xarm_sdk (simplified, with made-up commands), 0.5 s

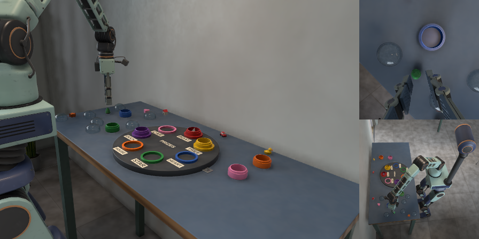R 484 310 70, 0 0 -100, -42 -91 0, 29. Base. Camera -142 -792 412, 66 67 -33, 72 -69 4
arm.set_servo_cartesian([483.9, 310.4, 70.3, 179.8, -0.2, -25.0])
arm.set_gripper_position(179)
base.move(0.0, 0.0, 0.0)

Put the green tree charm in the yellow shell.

arm.set_servo_cartesian([482.3, 320.5, 63.1, 180.1, 0.2, -22.2])
base.move(-0.2, 0.0, 0.0)
